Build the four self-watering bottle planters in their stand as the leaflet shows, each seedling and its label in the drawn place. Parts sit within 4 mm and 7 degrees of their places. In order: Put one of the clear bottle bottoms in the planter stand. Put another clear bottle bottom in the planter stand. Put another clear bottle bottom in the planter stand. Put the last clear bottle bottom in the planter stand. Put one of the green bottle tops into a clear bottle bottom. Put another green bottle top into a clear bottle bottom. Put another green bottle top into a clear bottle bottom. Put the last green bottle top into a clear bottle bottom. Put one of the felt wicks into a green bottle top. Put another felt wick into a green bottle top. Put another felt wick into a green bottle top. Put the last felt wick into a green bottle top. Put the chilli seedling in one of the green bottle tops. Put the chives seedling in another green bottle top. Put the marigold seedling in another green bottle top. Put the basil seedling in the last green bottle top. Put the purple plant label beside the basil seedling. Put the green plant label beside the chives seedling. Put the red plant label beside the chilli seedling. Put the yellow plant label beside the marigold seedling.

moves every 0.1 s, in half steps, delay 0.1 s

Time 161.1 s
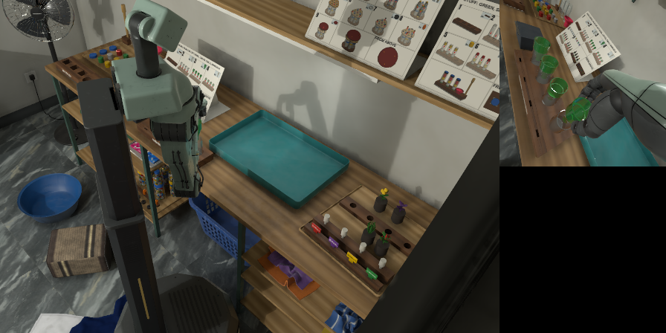C543 R456802641500600500508500600051t519522649i530592650m508591650r486552567e456804550

R500558500
R499552499
R500542500
R500522500
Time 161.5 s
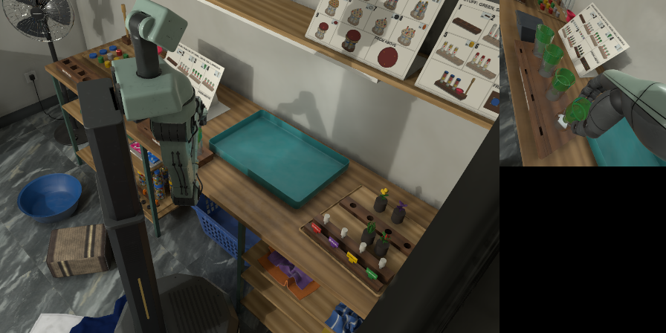C543 R456814641500600500508500600051t519522649i530592650m508591650r486552567e455807541

R501508499
hold
hold
Rt500510499i499494499m500495499
Rt500503500i500498500m500498500
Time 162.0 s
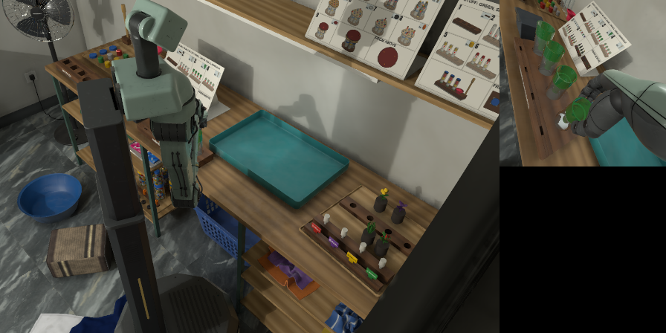C543 R456815641500600500508500600051t519522649i530592650m508591650r486552567e455807540

Rt500499500i500501500m500501500
hold
Ri500501500m500501500
Rt500499500i500501500m500501500
Rt500498500i500503500m500503500
Rt500493500i500507500m500507500r500498503
